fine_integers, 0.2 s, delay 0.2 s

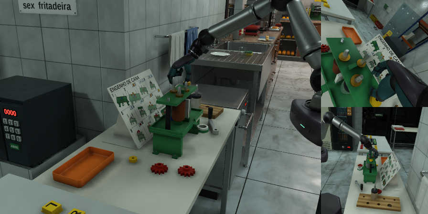R 584 -276 1001, 0 0 -100, 99 15 0, 36, tips 10 25 123, 24 76 125, 6 77 125, -10 40 66, -21 39 59. Base. Camera 592 1088 1380, 6 -94 -34, -100 -6 1
58407,-27627,100095,-20453,-23826,-15,3631,1007,2533,12290,2378,7649,12519,601,7679,12537,-983,4049,6605,-2142,3882,5949,0,0,0

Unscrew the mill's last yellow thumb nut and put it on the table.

55364,-30778,99852,-20536,-23722,-70,4463,1530,1657,12474,2373,7637,12517,605,7685,12533,-985,4051,6620,-2118,3884,5951,-18,25,-3
